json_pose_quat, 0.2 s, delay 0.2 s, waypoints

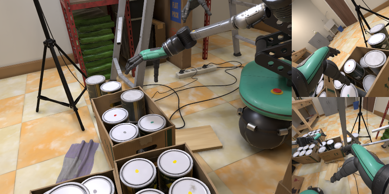R 465 -12 542, -33 68 -65, 93 37 -8, 96, tips 15 -12 123, 21 106 124, 4 106 125, -13 107 122, -28 104 102. L 592 386 400, 34 20 -92, -89 -26 -38, 96, tips 15 12 123, 21 -106 124, 4 -106 125, -13 -107 122, -28 -104 102. Camera 235 1125 791, 37 -77 -52, -92 -39 -8
{"right": {"position": [0.465, -0.012, 0.542], "rotation": [0.365, -0.525, -0.742, -0.202], "gripper": 0.096, "thumb": [0.015, -0.012, 0.123], "index": [0.021, 0.106, 0.124], "middle": [0.004, 0.106, 0.125], "ring": [-0.013, 0.107, 0.122], "little": [-0.028, 0.104, 0.102]}, "left": {"position": [0.592, 0.386, 0.400], "rotation": [0.183, -0.790, 0.580, -0.079], "gripper": 0.096, "thumb": [0.015, 0.012, 0.123], "index": [0.021, -0.106, 0.124], "middle": [0.004, -0.106, 0.125], "ring": [-0.013, -0.107, 0.122], "little": [-0.028, -0.104, 0.102]}}

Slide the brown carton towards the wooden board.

{"right": {"rotation": [0.364, -0.524, -0.743, -0.204]}, "left": {"position": [0.570, 0.353, 0.344], "rotation": [0.057, -0.922, 0.383, -0.028]}}
